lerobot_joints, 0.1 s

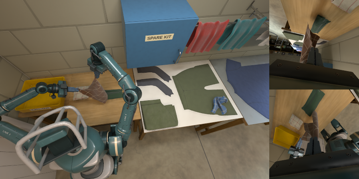R joints 144 21 -115 63 -28 106 -98, 427 -107 432, -12 24 -96, -62 -78 -12, 2. L joints 136 55 -119 117 141 -40 144, 421 79 280, 21 -76 -61, 97 22 6, 2. Torso joints 322. Base. Camera -53 -295 1080, 48 -6 -87, -9 -100 2
{"right_j1.pos": 144.2, "right_j2.pos": 20.9, "right_j3.pos": -114.9, "right_j4.pos": 63.2, "right_j5.pos": -28.3, "right_j6.pos": 106.4, "right_j7.pos": -97.8, "right_grip.pos": 2, "left_j1.pos": 135.5, "left_j2.pos": 55.2, "left_j3.pos": -118.7, "left_j4.pos": 117.0, "left_j5.pos": 140.5, "left_j6.pos": -40.4, "left_j7.pos": 144.3, "left_grip.pos": 2, "t1.pos": 321.5, "forward.pos": 0.0, "left.pos": 0.0, "turn_left.pos": 0.0}

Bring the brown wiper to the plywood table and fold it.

{"right_j1.pos": 144.9, "right_j2.pos": 22.8, "right_j3.pos": -115.8, "right_j4.pos": 66.6, "right_j5.pos": -26.5, "right_j6.pos": 102.7, "right_j7.pos": -89.3, "right_grip.pos": 0, "left_j1.pos": 137.7, "left_j2.pos": 54.8, "left_j3.pos": -117.4, "left_j4.pos": 112.8, "left_j5.pos": 141.8, "left_j6.pos": -50.5, "left_j7.pos": 142.9, "left_grip.pos": 0, "t1.pos": 321.6, "forward.pos": 0.0, "left.pos": 0.0, "turn_left.pos": 0.0}
